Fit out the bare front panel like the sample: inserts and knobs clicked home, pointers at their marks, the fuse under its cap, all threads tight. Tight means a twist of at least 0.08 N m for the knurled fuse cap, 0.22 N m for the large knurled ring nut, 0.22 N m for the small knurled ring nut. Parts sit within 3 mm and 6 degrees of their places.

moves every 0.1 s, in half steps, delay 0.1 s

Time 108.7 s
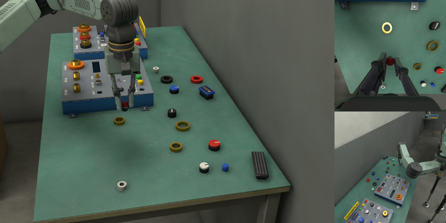C531 R470638489500600499598500519019e405587550

R522490605
R523492609
R523496609
R522502605
R521512599
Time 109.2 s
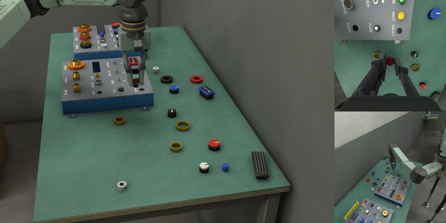C531 R476636518500600499598500519019e395590554

R518522585
R512538554
R505546523
R502540504
R500524500e502518502
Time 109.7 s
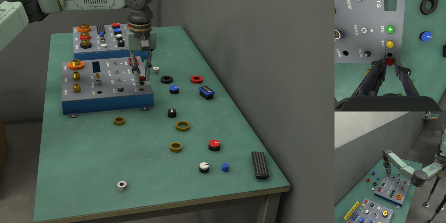C531 R479644534500600500598500520019e392595556

R500512498
hold
hold
hold
R500502500500500500490
R500506500
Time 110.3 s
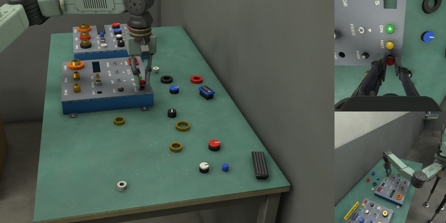C531 R479646533501600500598499520019e392597556

R498510500
R498510500
R500510500
R500512500
R500512500
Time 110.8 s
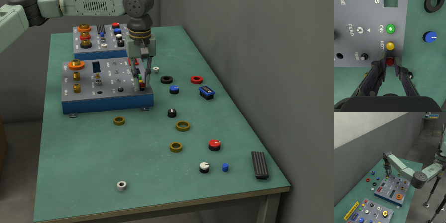C531 R479649533501600500598499520019e392598557

R500512500
R500510500
R500510500
R500514500
R500518500
